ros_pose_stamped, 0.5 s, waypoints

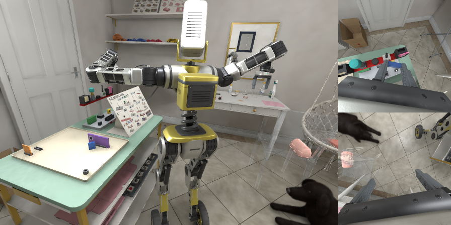R 192 -649 339, 0 0 -100, 0 100 0, 110. L 538 486 356, 51 28 -81, 50 -87 1, 35. Base. Camera -748 322 560, 90 -25 -37, -25 -97 4
right_pose: {position: {x: 0.1921, y: -0.6488, z: 0.3388}, orientation: {x: 0.000, y: 1.000, z: 0.000, w: 0.000}}
right_gripper: {position: 0.1100}
left_pose: {position: {x: 0.5379, y: 0.4861, z: 0.3556}, orientation: {x: -0.920, y: -0.248, z: -0.296, w: 0.074}}
left_gripper: {position: 0.0347}
base: {forward: 0.0000, left: 0.0000, turn_left: 0.000}

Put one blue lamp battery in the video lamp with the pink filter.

right_pose: {position: {x: 0.1922, y: -0.6490, z: 0.3384}, orientation: {x: 0.000, y: 1.000, z: 0.000, w: 0.000}}
left_pose: {position: {x: 0.6277, y: 0.4999, z: 0.3325}, orientation: {x: -0.831, y: -0.465, z: -0.268, w: 0.150}}
left_gripper: {position: 0.0001}
